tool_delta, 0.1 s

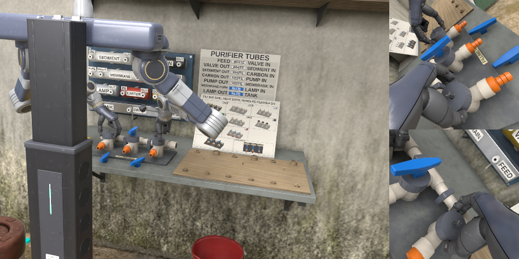R -134 495 1610, 0 100 0, -20 0 98, 50, tips 14 14 124, 24 80 125, 6 79 125, -10 43 56, -22 42 51. L -380 498 1661, -1 100 0, -99 -1 15, 51, tips 15 -14 124, 23 -79 126, 6 -79 125, -10 -42 56, -22 -42 51. Base. Camera 582, 2 26 97, 100 -7 0

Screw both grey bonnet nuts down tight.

R501502501500500553485t502519497i499492499m500489497r500499500l500500500 L501500501500500553485t501481497i499509499m500510498r500500500l501500500 B500500500
